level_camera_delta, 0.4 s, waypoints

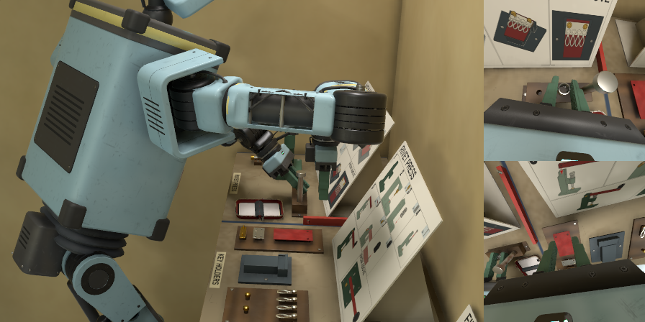R 196 640 1497, 1 100 0, -7 0 -100, 30. L 172 728 1728, 68 71 -19, -27 -1 -96, 23. Base. Camera 781, 0 35 94, 100 -1 0

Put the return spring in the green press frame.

R500500500 L500491502500500500477
